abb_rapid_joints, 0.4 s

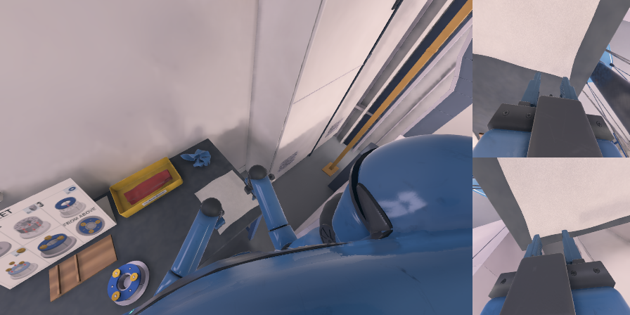R joints 5 -7 106 1 -95 -105, 402 -243 58, 6 1 -100, 98 17 6, 42. L joints -44 -2 99 -3 -96 -28, 339 -23 56, 5 2 -100, -95 -30 -6, 41. Torso joints 822. Base. Camera 97 -28 888, 54 -22 -81, -38 -92 0
T_ROB_R: MoveAbsJ [5.3,-7.1,105.5,0.7,-95.2,-104.9], vmax, fine, tool0;
T_ROB_R: g_MoveTo 42.5;
T_ROB_L: MoveAbsJ [-44.4,-1.7,99.4,-2.8,-96.2,-28.4], vmax, fine, tool0;
T_ROB_L: g_MoveTo 41.4;
Set_torso [822.1];
Set_base [0.0,0.0,0.0];

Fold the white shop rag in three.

T_ROB_R: MoveAbsJ [8.1,-11.6,105.9,0.7,-92.6,-112.7], vmax, fine, tool0;
T_ROB_L: MoveAbsJ [-48.4,-3.8,98.3,-1.7,-93.5,-26.6], vmax, fine, tool0;
Set_base [0.1,0.0,0.0];
